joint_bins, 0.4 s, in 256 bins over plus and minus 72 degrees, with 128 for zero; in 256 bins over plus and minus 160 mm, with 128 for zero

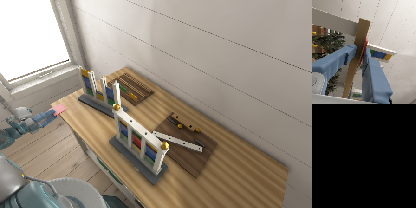R joints -87 83 75 -89 91 -112, 307 567 745, 100 -8 0, 0 0 100, 22. Torso joints 144. Base. Camera 141 -202 1500, 60 32 -73, 56 -82 11

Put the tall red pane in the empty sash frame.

128 128 128 128 128 129 18 128 128 128 128
